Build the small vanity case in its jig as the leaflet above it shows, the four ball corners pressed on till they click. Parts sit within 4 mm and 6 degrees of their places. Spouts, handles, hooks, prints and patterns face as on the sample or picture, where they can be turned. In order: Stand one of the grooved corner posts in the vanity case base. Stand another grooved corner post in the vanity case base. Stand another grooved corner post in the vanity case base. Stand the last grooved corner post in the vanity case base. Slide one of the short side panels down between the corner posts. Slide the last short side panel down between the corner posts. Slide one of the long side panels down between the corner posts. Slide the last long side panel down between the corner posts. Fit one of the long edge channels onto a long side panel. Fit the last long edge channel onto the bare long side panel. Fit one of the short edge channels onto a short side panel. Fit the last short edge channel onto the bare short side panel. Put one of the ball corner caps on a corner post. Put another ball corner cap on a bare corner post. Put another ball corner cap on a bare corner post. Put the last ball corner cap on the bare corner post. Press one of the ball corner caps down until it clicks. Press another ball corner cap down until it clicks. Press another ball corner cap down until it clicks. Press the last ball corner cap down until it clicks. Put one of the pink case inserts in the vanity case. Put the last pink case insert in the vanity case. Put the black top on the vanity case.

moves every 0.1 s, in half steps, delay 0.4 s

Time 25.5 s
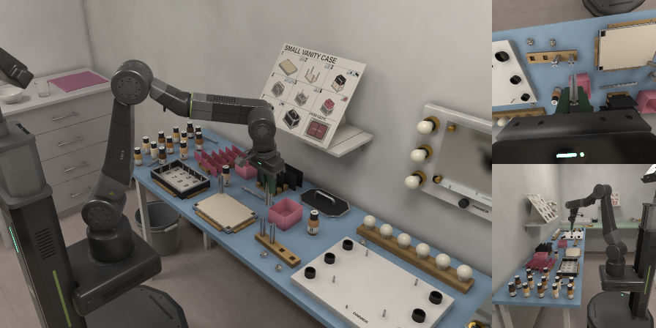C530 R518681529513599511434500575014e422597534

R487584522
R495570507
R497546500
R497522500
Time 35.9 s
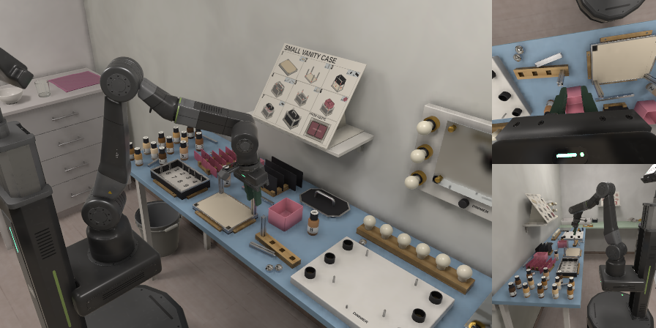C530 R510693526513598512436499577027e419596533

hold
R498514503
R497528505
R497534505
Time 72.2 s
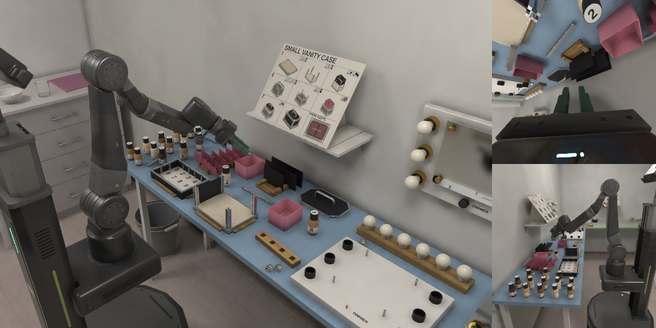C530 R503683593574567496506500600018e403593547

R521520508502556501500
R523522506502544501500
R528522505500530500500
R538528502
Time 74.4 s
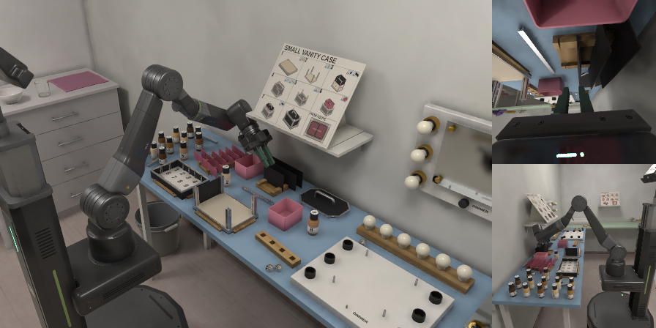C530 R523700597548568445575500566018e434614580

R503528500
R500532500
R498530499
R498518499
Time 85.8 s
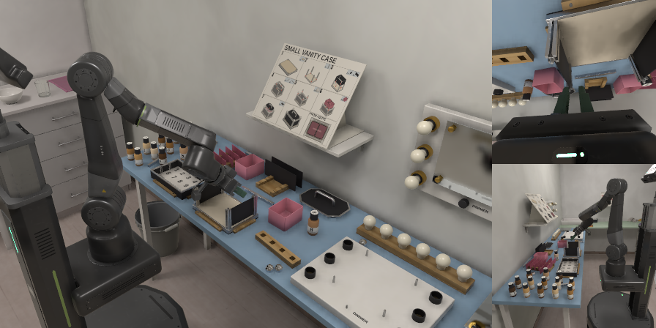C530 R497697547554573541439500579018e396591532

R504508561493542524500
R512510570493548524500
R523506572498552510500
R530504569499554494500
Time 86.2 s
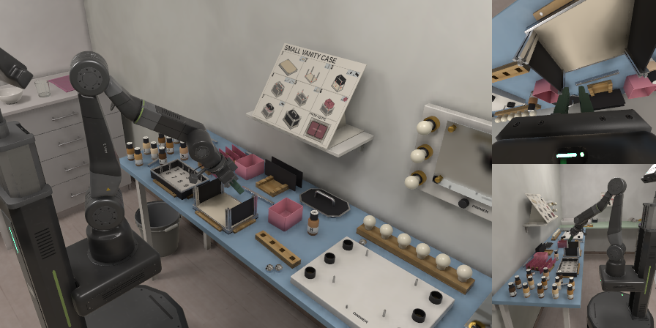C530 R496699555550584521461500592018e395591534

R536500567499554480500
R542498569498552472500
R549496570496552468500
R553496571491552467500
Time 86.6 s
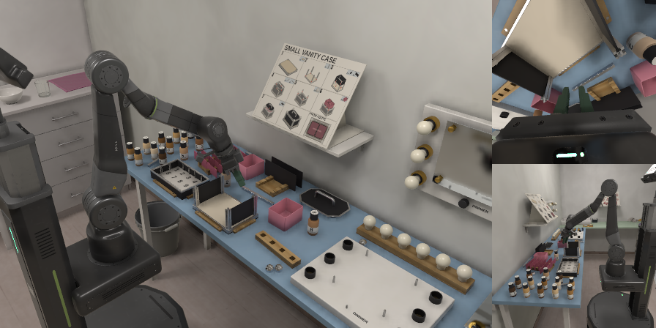C530 R499701570541591503493500600018e405593542

R557494572487552469500
R560492571486552471500
R560492571484548474500
R553492564483542479500
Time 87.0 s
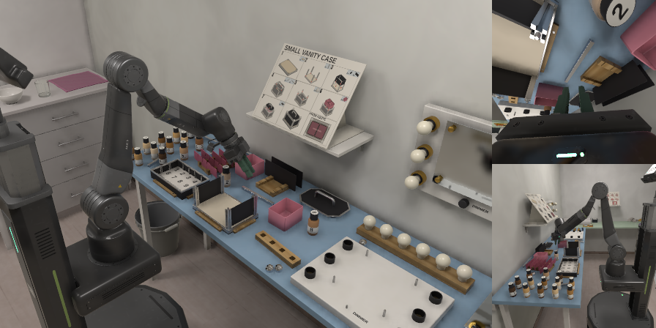C530 R507701584554582481531501595018e415597556

R538494546487532484500
R523496526492520490500
hold
R502498501
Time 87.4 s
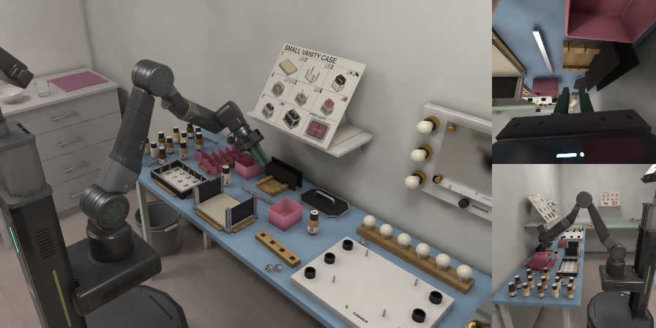C530 R519700598557569456561500579018e429611578

R498498499500500500500
hold
hold
hold
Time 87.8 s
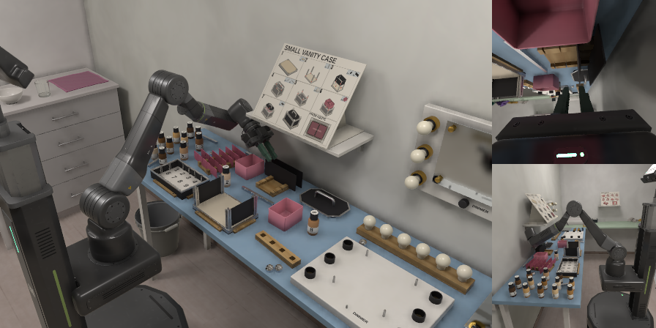C530 R526699607552559439576500565018e437621589

R500498497
R501496496
hold
hold
hold
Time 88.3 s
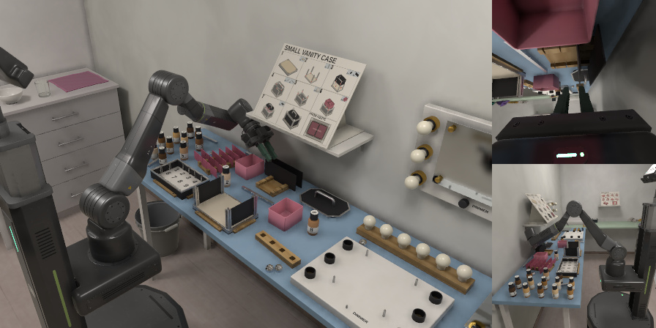C530 R526699607552559439576500565018e437621589

R506506502
R515512503500498500500
R517514504
R512512504
R506520502
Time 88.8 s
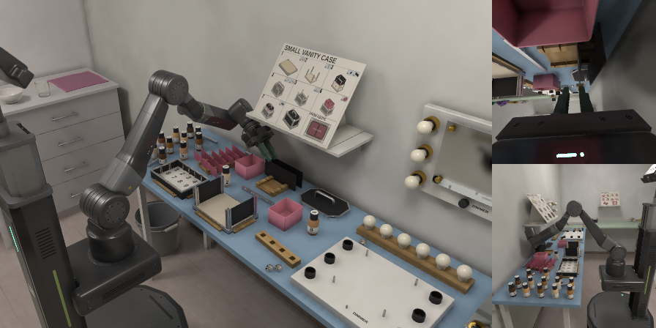C530 R526699607552559439576500565018e437621588

R503530500
R500534500
R498530499
R498516499
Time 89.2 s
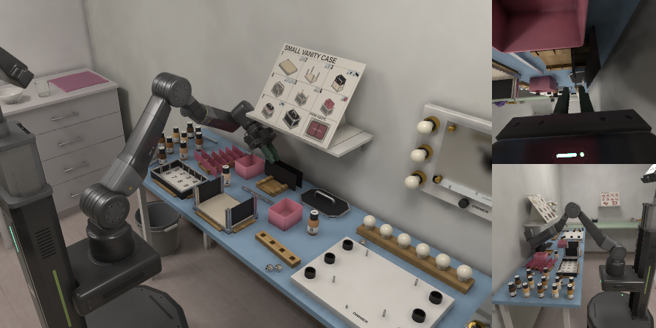C530 R529701608553559439576500565018e439624590

hold
hold
R498498499500500500482
hold
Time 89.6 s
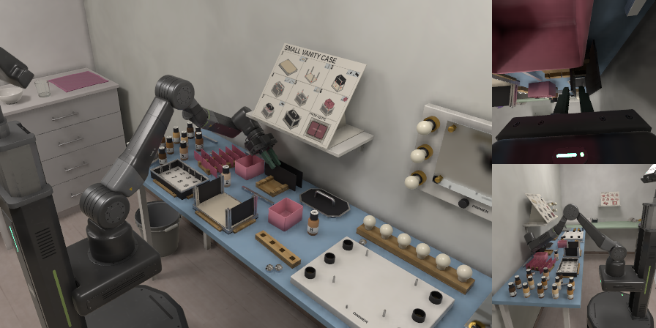C530 R530708608553559439576500565018e441627592

hold
hold
hold
hold
R498482499
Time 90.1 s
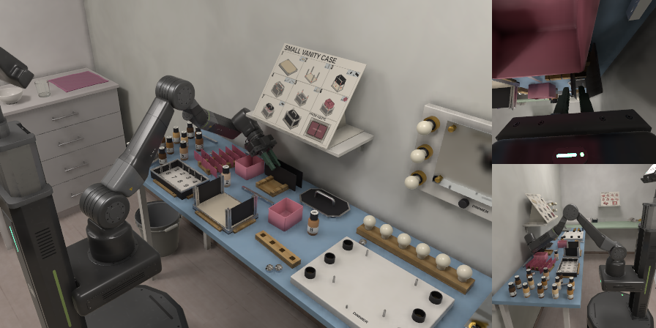C530 R530709608553559439576500566008e441627592

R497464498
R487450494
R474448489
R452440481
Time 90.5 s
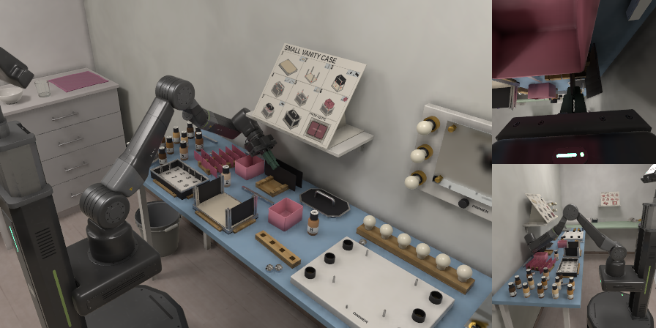C530 R530709608553559439575500566002e441627592

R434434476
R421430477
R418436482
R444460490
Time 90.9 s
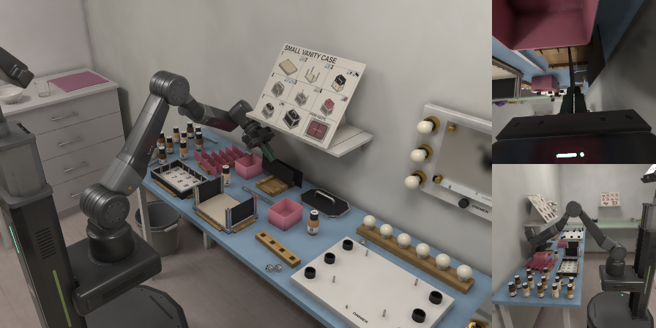C530 R526699606553559439575500566003e437622589

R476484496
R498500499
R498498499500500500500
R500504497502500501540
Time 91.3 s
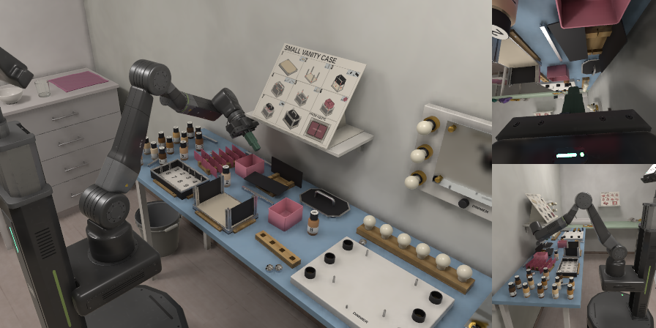C530 R510685602553559439575500566000e425610580

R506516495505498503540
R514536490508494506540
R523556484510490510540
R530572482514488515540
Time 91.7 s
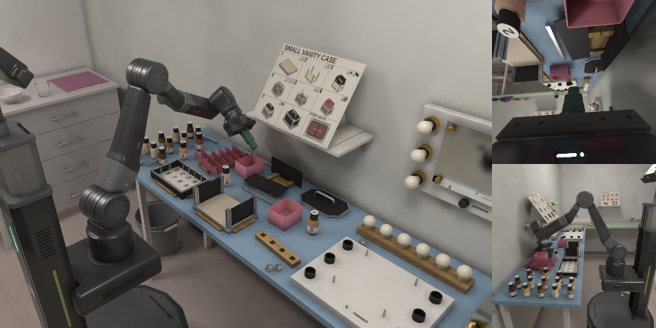C530 R509684602553559439575500566000e423608579

R533578481517486517540
R531576480517486517527
R532566478514490515500
R529556479511492512500
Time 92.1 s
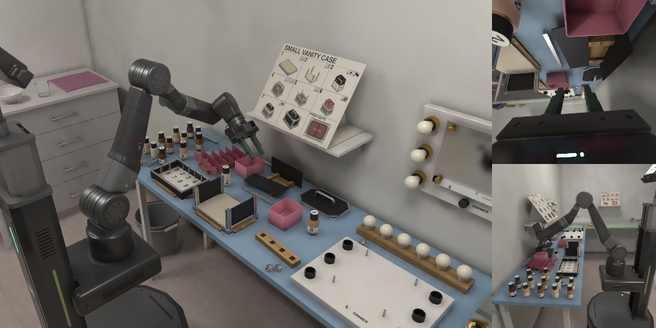C530 R513694600552566446572500570049e425609578

R523540484509494508500
R512526489505496506500
R506510495
R501502498
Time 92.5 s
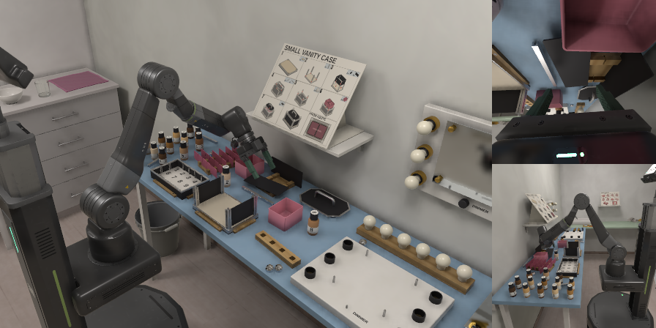C530 R520709596548577458566500575085e431611577

hold
hold
hold
hold
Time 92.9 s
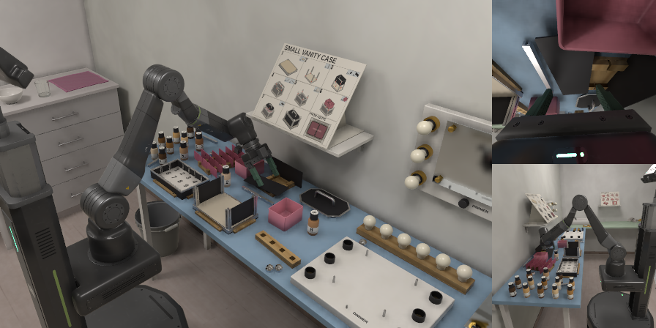C530 R523714594546580461564500577085e435613576

R497498500
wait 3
R500510497500498500500
R501522496
R501526496
R501522498
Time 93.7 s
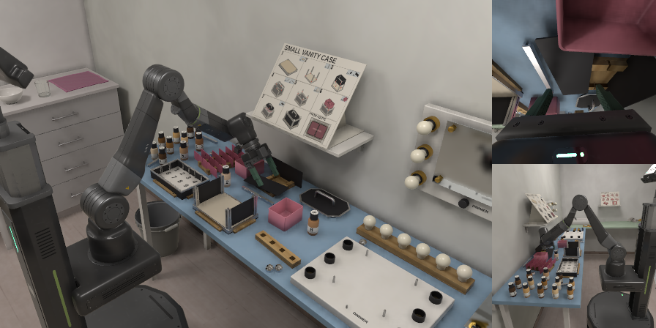C530 R523714594546580461564500577085e435613576

R501512498
hold
hold
hold
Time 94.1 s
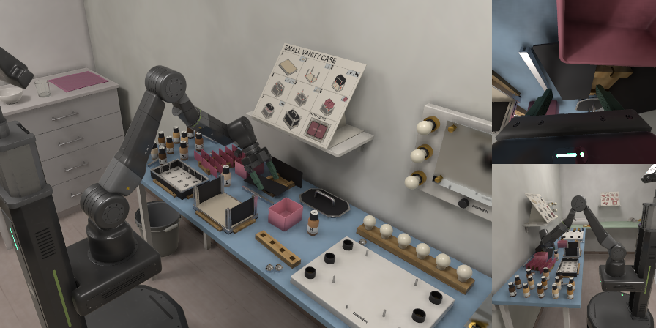C530 R523719594546580462563500577085e437614577

R498498499501500498480
hold
hold
hold
hold
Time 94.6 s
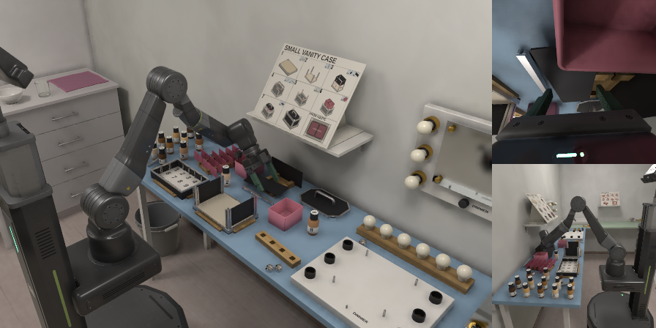C530 R523720594546580462563500577085e438615577

hold
R498500499500500500493
R498500499500500500504
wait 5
R496482495
R492466487498500499500
R481458467496500495500
R473460452492500490500
R467458446491500489500
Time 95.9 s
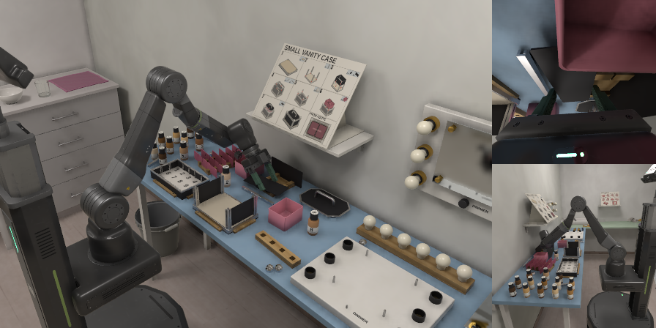C530 R523720594547580462563500577070e437615577

R467456446491500492500
R467450450
R465444452
R464440453
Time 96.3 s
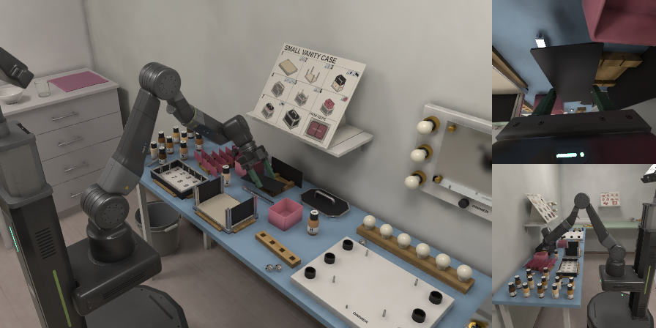C530 R520712588550577460563500578070e432609572

R467442450
R473452440
R480464427502500501500
R487480418
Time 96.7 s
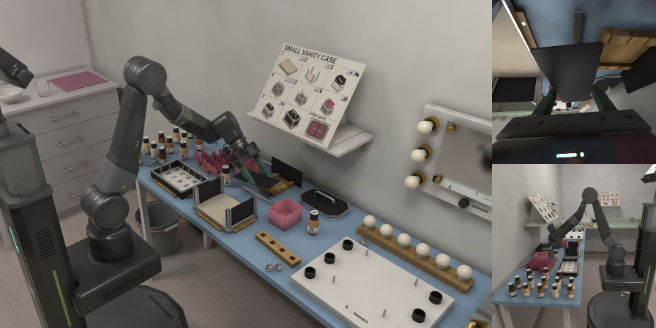C530 R513702577553573457563500578070e423602563

R493494412503500502500
R495500409502500504500
R496500407502502504500
R495500409
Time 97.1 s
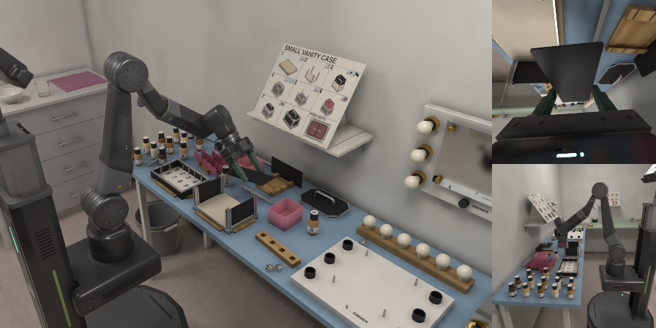C530 R507693566553574457563500578070e413596551

R497500410502500501500
R495498409503500502500
R495498409502500504500
R497500410502500504500
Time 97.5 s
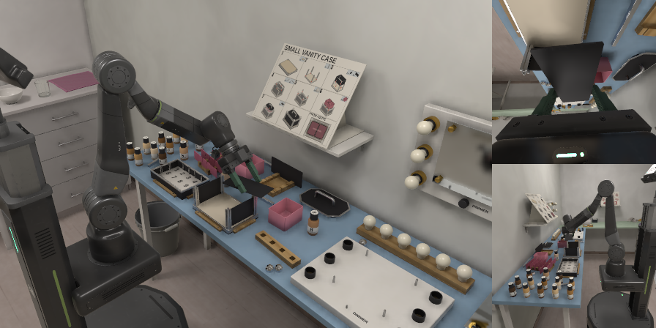C530 R506692548551576459563500578070e408593542

R497504410
R497516417502500501500
R496534429500500503500
R498556450500502503500
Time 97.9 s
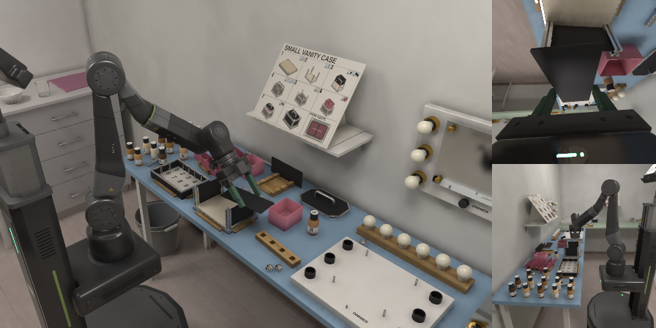C530 R505692526549578461563499578070e404592537

R499570470
R498578489
R498576499
R499564502
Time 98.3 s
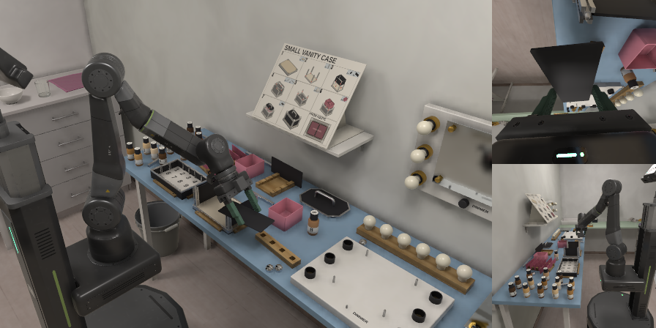C530 R504696508548579462563499578070e405593533

R499546502
R497524500
hold
hold
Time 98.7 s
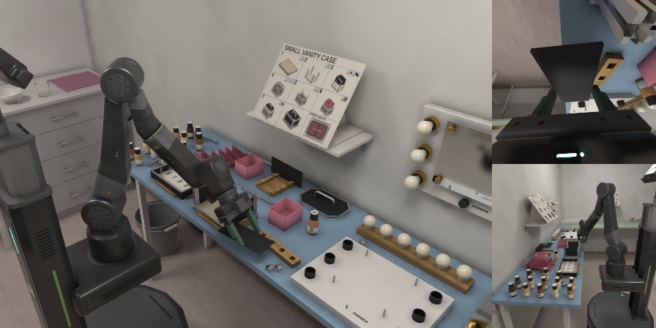C530 R504711504547580462564500577070e419596531

hold
R497510500
R496520499
R496522499501498498500
